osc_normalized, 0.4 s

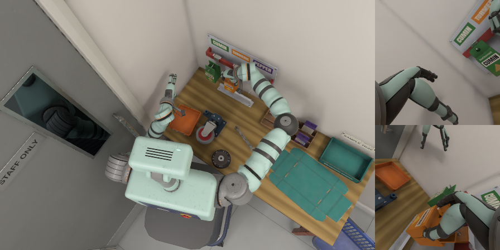R 572 -104 1087, 6 -3 -100, 36 93 0, 51, tips 12 6 105, 18 70 105, 3 70 105. L 490 149 1123, 64 9 -76, -76 -11 -65, 81, tips 13 10 103, 18 -89 104, 3 -90 105. Base. Camera -110 -254 2406, 30 21 -93, 23 -96 -15

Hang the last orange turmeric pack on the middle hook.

[0.000, -0.002, -0.002, 0.000, 0.000, 0.000, -0.36, -0.004, -0.092, 0.001, 0.004, 0.061, 0.001, -0.001, 0.040, 0.007, 0.000, 0.002, 0.000, 0.000, 0.000, 0.000, -1.00, 0.000, 0.000, 0.000, 0.000, 0.000, 0.000, 0.000, 0.000, 0.000, 0.000, 0.000, 0.000]
